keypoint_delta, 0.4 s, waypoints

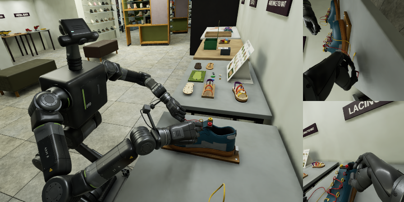R 131 428 561, 49 51 70, 86 -41 -30, 5, tips 18 33 107, 18 62 108, 6 43 74, -10 40 66, -22 39 60. L 156 588 857, 77 64 0, -1 0 100, 0, tips 18 -38 106, 20 -52 108, 6 -44 63, -10 -43 56, -22 -42 51. Base. Camera 607, -3 47 88, 100 6 0

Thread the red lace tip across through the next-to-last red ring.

R500500500t500500500i500500500m500500500r500500500l500501499 L499500500500500499500500499t501496498i500504497m500500501r500500502l501501501
